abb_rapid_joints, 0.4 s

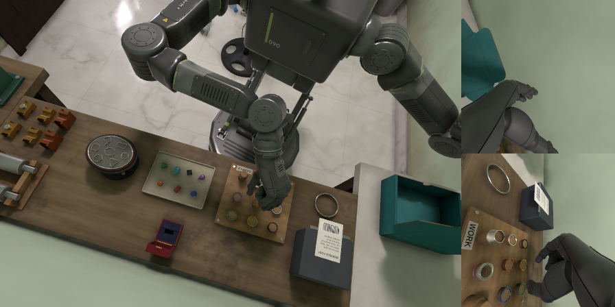R joints 98 9 -85 100 -131 67 -163, 512 127 85, 49 -15 -86, 33 94 3, 21, tips 15 22 124, 15 72 126, 6 43 74, -10 40 66, -22 39 59. L joints 18 65 62 143 73 -90 141, 358 385 378, 85 -51 10, -51 -77 38, 96, tips 15 12 123, 21 -106 124, 4 -106 125, -13 -107 122, -28 -104 102. Torso joints 188. Camera 686 82 685, -38 -11 -92, -48 87 9
T_ROB_R: MoveAbsJ [97.6,8.5,-85.3,100.0,-131.0,67.5,-162.8], vmax, fine, tool0;
T_ROB_R: g_MoveTo 20.5;
T_ROB_R: Set_thumb [14.6,21.9,124.1];
T_ROB_R: Set_index [15.4,71.7,125.6];
T_ROB_R: Set_middle [6.1,43.1,73.8];
T_ROB_R: Set_ring [-10.0,39.9,66.4];
T_ROB_R: Set_little [-21.5,39.4,59.2];
T_ROB_L: MoveAbsJ [17.8,64.7,61.8,142.7,72.9,-90.1,141.2], vmax, fine, tool0;
T_ROB_L: g_MoveTo 96.0;
T_ROB_L: Set_thumb [15.0,11.9,123.1];
T_ROB_L: Set_index [21.1,-105.6,124.2];
T_ROB_L: Set_middle [4.0,-106.2,125.3];
T_ROB_L: Set_ring [-12.6,-106.9,121.5];
T_ROB_L: Set_little [-28.2,-104.3,102.2];
Set_torso [188.1];

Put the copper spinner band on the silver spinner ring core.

T_ROB_R: MoveAbsJ [98.3,8.0,-89.8,100.8,-133.0,65.1,-158.5], vmax, fine, tool0;
T_ROB_R: g_MoveTo 20.4;
T_ROB_R: Set_thumb [14.7,21.7,124.2];
T_ROB_R: Set_index [15.2,71.9,125.6];
T_ROB_R: Set_middle [6.0,43.1,73.9];
T_ROB_R: Set_ring [-10.1,39.9,66.5];
T_ROB_R: Set_little [-21.3,39.4,59.3];
